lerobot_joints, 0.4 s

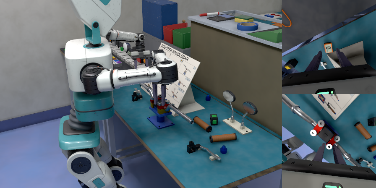R joints 95 14 -95 103 -86 85 -141, 383 2 145, 0 0 -100, 76 -65 0, 34. L joints 96 75 -118 52 -61 81 -122, 395 613 73, -2 -26 -97, 100 -5 -1, 62. Torso joints 338. Base. Camera 40 -1574 930, 14 90 -41, 98 -17 -5
{"right_j1.pos": 95.3, "right_j2.pos": 14.0, "right_j3.pos": -95.2, "right_j4.pos": 102.8, "right_j5.pos": -85.9, "right_j6.pos": 85.1, "right_j7.pos": -141.1, "right_grip.pos": 26, "left_j1.pos": 95.9, "left_j2.pos": 75.0, "left_j3.pos": -118.1, "left_j4.pos": 51.8, "left_j5.pos": -61.5, "left_j6.pos": 81.4, "left_j7.pos": -121.6, "left_grip.pos": 48, "t1.pos": 337.8, "forward.pos": 0.0, "left.pos": 0.0, "turn_left.pos": 0.0}

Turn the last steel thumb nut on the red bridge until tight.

{"right_j1.pos": 96.5, "right_j2.pos": 13.8, "right_j3.pos": -96.3, "right_j4.pos": 102.8, "right_j5.pos": -85.0, "right_j6.pos": 84.1, "right_j7.pos": -134.0, "right_grip.pos": 0, "left_j1.pos": 96.0, "left_j2.pos": 75.1, "left_j3.pos": -118.1, "left_j4.pos": 51.9, "left_j5.pos": -61.6, "left_j6.pos": 81.5, "left_j7.pos": -121.5, "left_grip.pos": 48, "t1.pos": 337.0, "forward.pos": 0.0, "left.pos": 0.0, "turn_left.pos": 0.0}
